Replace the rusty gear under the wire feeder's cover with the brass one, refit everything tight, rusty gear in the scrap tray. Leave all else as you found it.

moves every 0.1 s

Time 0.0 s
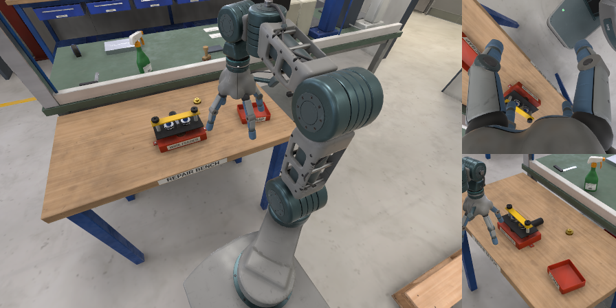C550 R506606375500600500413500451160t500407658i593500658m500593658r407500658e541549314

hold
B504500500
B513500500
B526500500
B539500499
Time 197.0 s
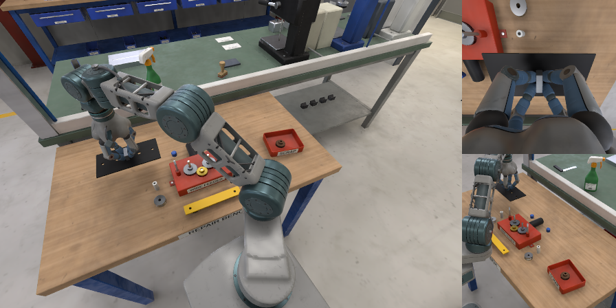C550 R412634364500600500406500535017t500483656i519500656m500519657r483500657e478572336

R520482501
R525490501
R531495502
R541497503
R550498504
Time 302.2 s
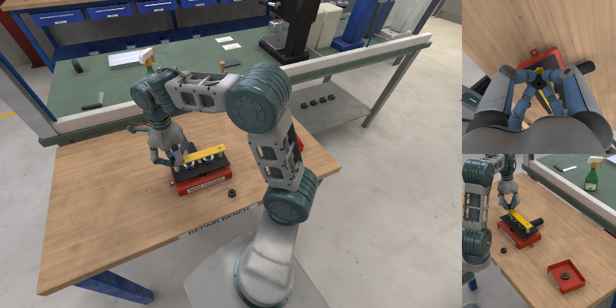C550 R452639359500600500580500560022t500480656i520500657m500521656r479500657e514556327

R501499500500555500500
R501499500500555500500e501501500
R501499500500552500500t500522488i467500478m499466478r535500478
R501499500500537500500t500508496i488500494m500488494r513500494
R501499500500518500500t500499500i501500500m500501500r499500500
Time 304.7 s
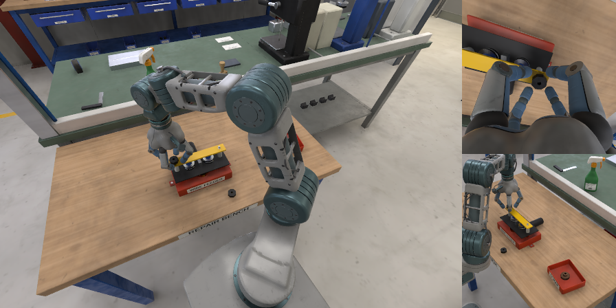C550 R452639359500600500400500507043t500469657i531500657m500531658r468500658e514556327

R500500500501445500500
R500500500501445500500e501503499
R500500499500445500500
R501500500500445500500
R500500500500445500500
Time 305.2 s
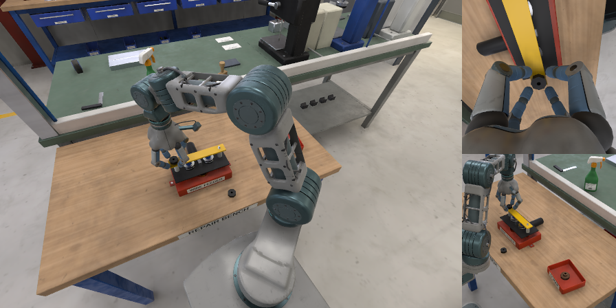C550 R452639359500600500450500413043t500469657i531500657m500531658r468500658e515556327

R500500500500445500500t500504500i496500500m500494500r505500500
R500500500500445500500
R500500500500448500500i496500501m500494500r505500500
R500500500500463500500t500504501i496500501m500494500r505500500
R500500500500481500500t500504501i495500500m500494500r505500500
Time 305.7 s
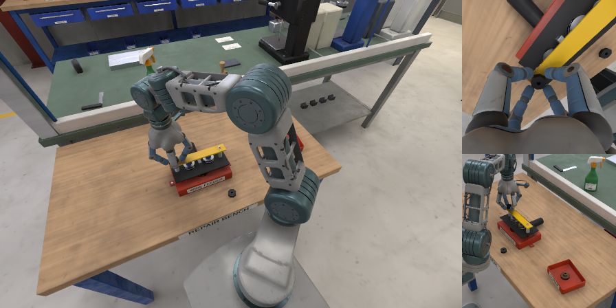C550 R453639359500600500538499408033t500473657i527500658m500525658r474500658e514556327

R500500500501493500500t500505500i494500500m500494500r505500500
Rt500506500i494500500m500499500r505500500
R500500500500500500500t500501500i494500500r500500499
Rt500507497i490500496m500488495r510500496
R500500500t500518490i473500484m500469483r528500484
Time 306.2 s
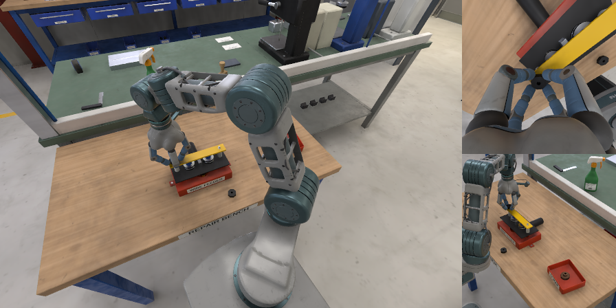C550 R452639359500600500544500410026t500477658i522500659m500522658r477500658e514556327

R500500500500502500500t500523486i467500477m500463476r535500478
R500499500500508500500t500522487m500465477
R500499500500517500500i468500478m500464476r534500478
R500499500500533500500t500522488i467500478
R500499500501547500500t500523487i466500477m500463475r535500477e502503499
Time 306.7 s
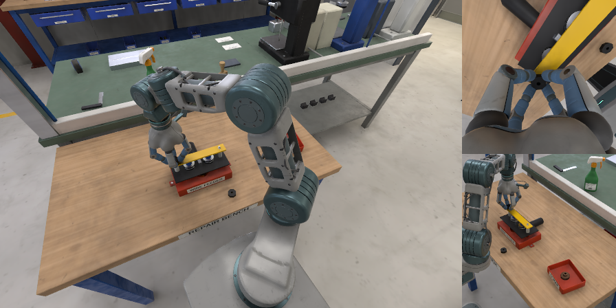C550 R452639359500600499519499402023t500479657i520500657m500520658r478500657e514556327

R500499500501554500500t500526485i462500473m500460471r539500473
R500499500500556500500t500528482i459500468m500456466r542500468
R500499501500555500500t500529482i458500467m500455465r543500467
R500499501500555500500
R500499501500556500500t500529482
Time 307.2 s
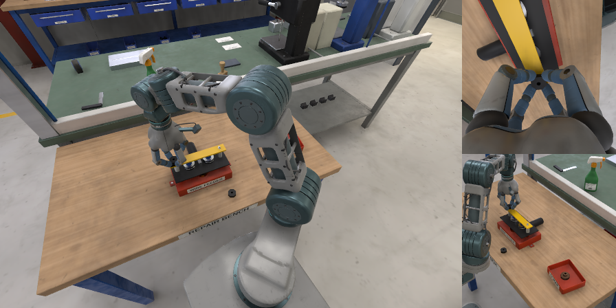C550 R452639359500600500427500431022t500479656i520500657m500520658r479500657e514556327

R500499501500556500500
R500499501500555500500
R501499501500555499500
R501499500500556499500e500504500
R501499500500556499500
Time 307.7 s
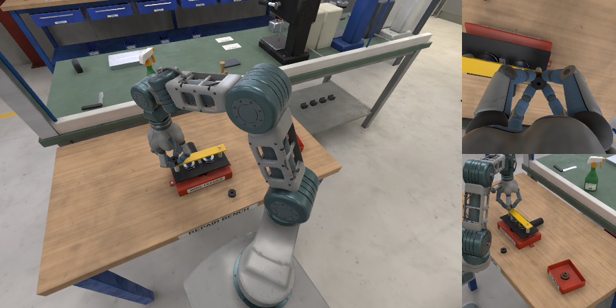C550 R452639359500600500401500515022t500479656i520500657m500520658r479500657e515556327

R501499500500556500500
R501499500500556500500
R501499500500556500500
R501499500500557500500
R501499500499557500500
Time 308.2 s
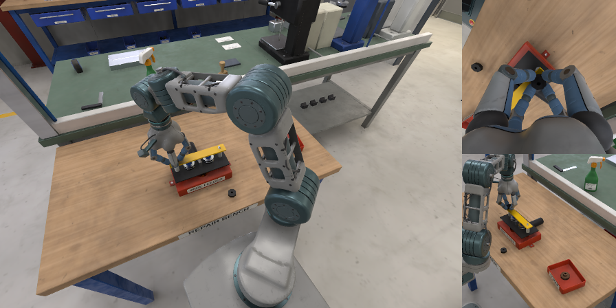C550 R452639359500600501470499595022t500479656i520500657m500520658r479500657e515556326

R501499500499557500500
R501499500500557500500
R501499500500558500500
R501499500499559500500e502503501
R501499500499559500500
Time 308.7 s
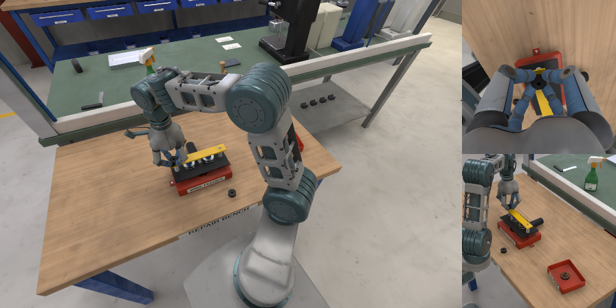C550 R452639359500600500563500577023t500479657i521500657m500521658r478500657e515556327

R501499500500560500500
R500499499500561500500
R500499499500562500500
R500499500500559500500t500522488i466501477m499464476r534501478
R500499500500545500500t500508497i487500494m500486494r513500494
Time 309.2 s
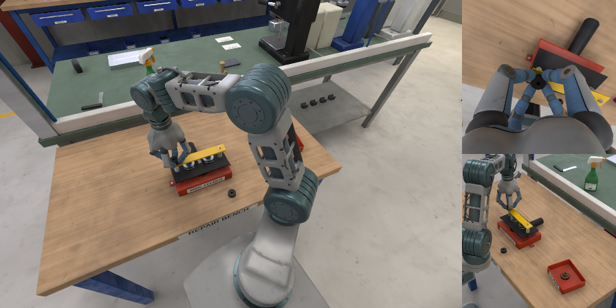C550 R452639359500600500600500502023t500478657i521500657m500520658r478500657e514556326

R497499499501528501500t500503499i502500501m500503501r500500499
R494499498501509501500t500502498i507500501m500508501r499500499
R495500501500492500500t500501498i506500500m500509501r496500500
R498501501500471500500t500494499i510500500m500514500r492500500
R499500500500455500500t500493500i509500500m500513499r491500500
